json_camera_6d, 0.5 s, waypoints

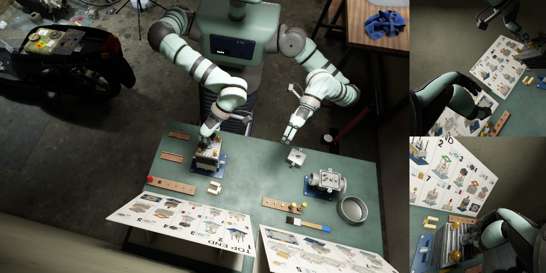R 15 12 835, 2 46 89, -81 53 -26, 1, tips 11 30 104, 20 45 105, 4 42 104. L 272 4 815, -22 75 63, 46 -49 74, 37, tips 12 -14 105, 17 -64 105, 4 -64 106. Base. Camera 969, -1 -46 -89
{"right": {"position": [0.015, 0.012, 0.835], "rotation": [0.586, 0.716, -0.378, -0.810, 0.527, -0.257], "gripper": 0.001, "thumb": [0.011, 0.030, 0.104], "index": [0.020, 0.045, 0.105], "middle": [0.004, 0.042, 0.104]}, "left": {"position": [0.272, 0.004, 0.815], "rotation": [-0.860, -0.451, 0.240, 0.463, -0.490, 0.739], "gripper": 0.037, "thumb": [0.012, -0.014, 0.105], "index": [0.017, -0.064, 0.105], "middle": [0.004, -0.064, 0.106]}, "base": [0.000, 0.000, 0.000]}

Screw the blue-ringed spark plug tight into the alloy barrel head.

{"right": {"position": [0.015, 0.013, 0.835], "rotation": [0.817, 0.510, -0.270, -0.577, 0.727, -0.372], "gripper": 0.010, "thumb": [0.011, 0.025, 0.104], "index": [0.020, 0.052, 0.105], "middle": [0.004, 0.049, 0.105]}, "left": {"position": [0.271, 0.004, 0.814], "rotation": [-0.859, -0.451, 0.241, 0.464, -0.490, 0.738], "gripper": 0.037, "thumb": [0.012, -0.014, 0.105], "index": [0.017, -0.064, 0.105], "middle": [0.004, -0.064, 0.105]}, "base": [0.000, 0.000, 0.000]}
